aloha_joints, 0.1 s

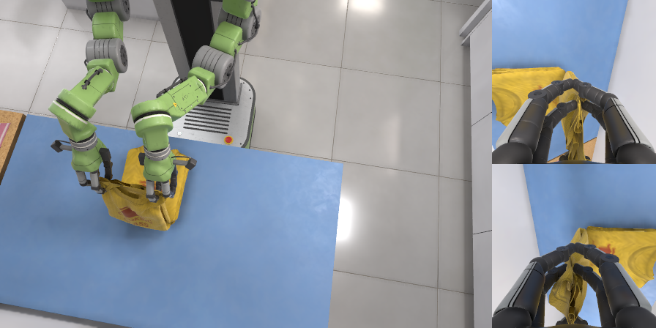R joints -12 3 71 58 45 -136 -120, 612 -105 1041, 43 0 -90, -90 -1 -43, 0, tips 18 -3 147, 18 6 148, -18 3 146, -18 -15 145. L joints -17 2 75 53 41 -132 -118, 610 74 1041, 43 1 -90, 90 1 43, 0, tips 18 2 147, 18 -7 148, -18 0 145, -18 19 145. Torso joints 686. Base. Camera 798 328 2000, -30 -5 -95, -15 99 -1
[-0.291, 0.040, 1.302, 0.922, 0.712, -2.311, -2.052, 0.00, 0.018, 0.002, 0.147, 0.018, -0.007, 0.148, -0.018, 0.000, 0.145, -0.018, 0.019, 0.145, -0.216, 0.050, 1.240, 1.012, 0.794, -2.371, -2.092, 0.00, 0.018, -0.003, 0.147, 0.018, 0.006, 0.148, -0.018, 0.003, 0.146, -0.018, -0.015, 0.145, 0.686, 0.000, 0.000, 0.000]

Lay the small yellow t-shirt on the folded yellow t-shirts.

[-0.302, -0.029, 1.326, 0.967, 0.710, -2.312, -2.041, 0.00, 0.018, -0.023, 0.132, 0.018, 0.030, 0.123, -0.018, 0.028, 0.125, -0.018, -0.011, 0.131, -0.220, -0.026, 1.259, 1.072, 0.788, -2.365, -2.093, 0.00, 0.018, 0.023, 0.131, 0.018, -0.032, 0.122, -0.018, -0.028, 0.124, -0.018, 0.017, 0.129, 0.686, 0.000, 0.000, 0.000]
